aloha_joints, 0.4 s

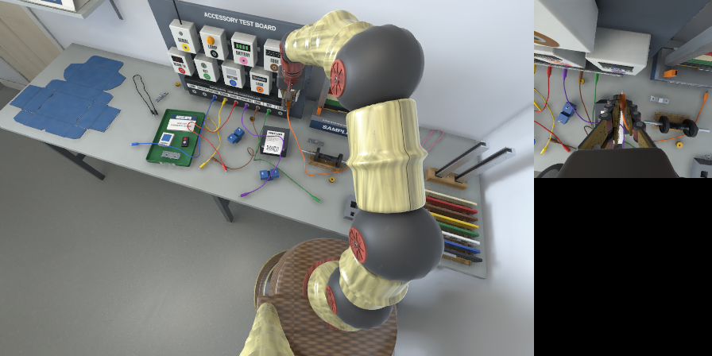R joints -14 20 29 76 -5 44 21, 702 145 212, 18 -2 -98, -8 -100 1, 11. Torso joints 190. Base. Camera 39 197 909, 43 2 -90, 5 -100 0
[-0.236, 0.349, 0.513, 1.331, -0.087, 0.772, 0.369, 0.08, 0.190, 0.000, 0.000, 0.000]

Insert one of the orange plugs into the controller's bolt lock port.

[-0.302, 0.540, 0.537, 1.210, -0.153, 0.691, 0.670, 0.00, 0.190, 0.000, 0.000, 0.000]
